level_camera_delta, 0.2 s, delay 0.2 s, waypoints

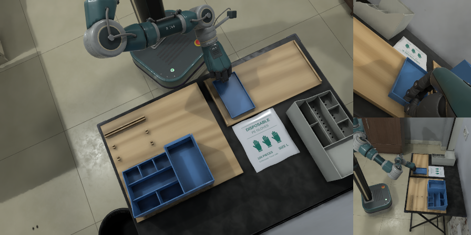R 68 977 448, 10 97 -22, 40 -24 -88, 0, tips 15 42 124, 24 53 126, 6 54 125, -10 40 62, -21 39 56. Base. Camera 1004, -10 95 29, 99 10 0

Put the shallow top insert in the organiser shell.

R498478497501501500501t502518493i497489495m500492496r500500497l500500498 B500500500
